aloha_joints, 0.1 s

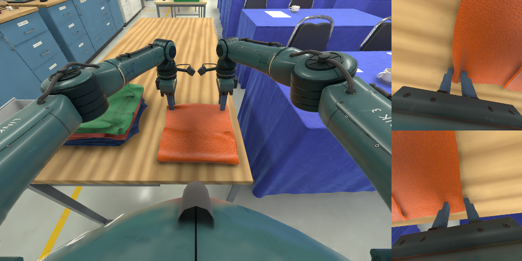R joints 91 2 -112 31 111 -85 -64, 615 -107 819, -8 -2 -100, 100 1 -8, 35. L joints 84 3 -87 31 88 -90 -62, 616 98 815, -7 -2 -100, -100 1 7, 21. Torso joints 297. Base. Head 0 48. Camera 107 0 1224, 67 0 -74, 0 -100 0
[1.470, 0.053, -1.521, 0.548, 1.529, -1.566, -1.086, 0.19, 1.590, 0.033, -1.952, 0.537, 1.935, -1.479, -1.110, 0.32, 0.297, 0.000, 0.000, 0.000, 0.000, 0.839]

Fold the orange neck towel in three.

[1.464, 0.063, -1.521, 0.566, 1.527, -1.563, -1.079, 0.14, 1.588, 0.029, -1.952, 0.527, 1.935, -1.482, -1.115, 0.32, 0.297, 0.000, 0.000, 0.000, 0.000, 0.838]
